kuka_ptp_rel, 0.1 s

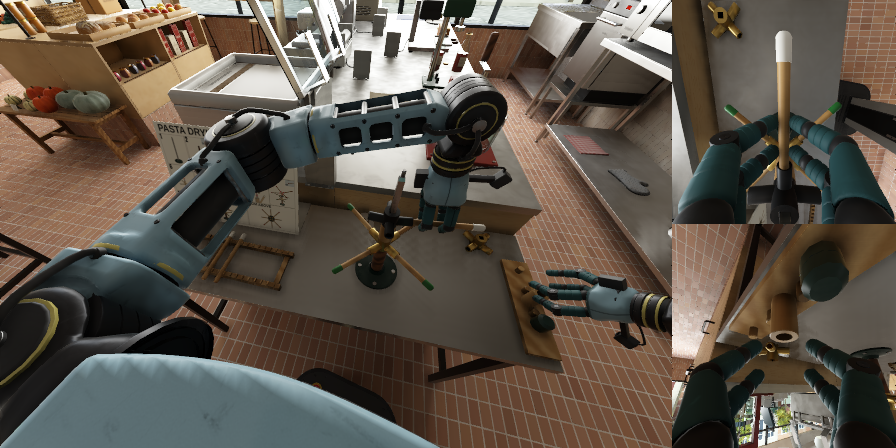R joints 104 82 -128 97 132 -35 -155, 507 -349 871, 45 53 -72, -76 65 0, 44, tips 18 -30 131, 19 30 131, -19 31 131, -19 -30 131. L joints 92 10 -79 83 -89 95 -97, 466 -47 1018, 2 -11 -99, -99 -17 0, 10, tips 19 13 131, 19 -13 132, -19 -13 131, -19 13 131. Torso joints 675. Base. Camera 124 26 1369, 58 24 -78, 37 -93 0

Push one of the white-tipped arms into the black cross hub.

R: PTP_REL {A1 -0.03, A2 0.00, A3 0.01, A4 -0.05, A5 0.08, A6 -0.02, A7 -0.09}
R: GRIP(44.9)
L: PTP_REL {A1 0.04, A2 -0.05, A3 0.02, A4 0.04, A5 0.03, A6 0.04, A7 0.10}
L: GRIP(20.5)
L: SET_thumb({thumb_x 0.0, thumb_y 2.1, thumb_z 0.0})
L: SET_index({index_x 0.0, index_y -3.2, index_z -0.9})
L: SET_middle({middle_x 0.0, middle_y -2.2, middle_z 0.1})
L: SET_ring({ring_x 0.0, ring_y 3.1, ring_z 0.1})
